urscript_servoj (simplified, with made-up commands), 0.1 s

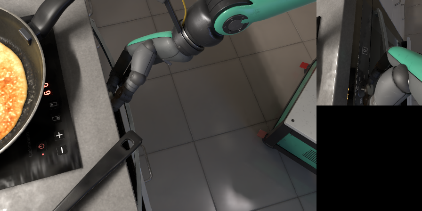R joints -48 38 35 7 -30 110, 608 647 805, 5 93 -37, 64 -31 -70, 9, tips 18 37 152, 24 78 155, 9 56 79. Camera 399 822 1406, 20 -32 -92, -82 -58 2
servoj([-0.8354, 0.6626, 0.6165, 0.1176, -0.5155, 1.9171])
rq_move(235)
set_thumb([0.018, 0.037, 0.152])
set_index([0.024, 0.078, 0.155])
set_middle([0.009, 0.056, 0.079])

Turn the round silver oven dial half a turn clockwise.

servoj([-0.8109, 0.6651, 0.6044, 0.2758, -0.5264, 1.8217])
rq_move(255)
set_thumb([0.020, 0.042, 0.151])
set_index([0.024, 0.073, 0.154])
set_middle([0.009, 0.055, 0.079])
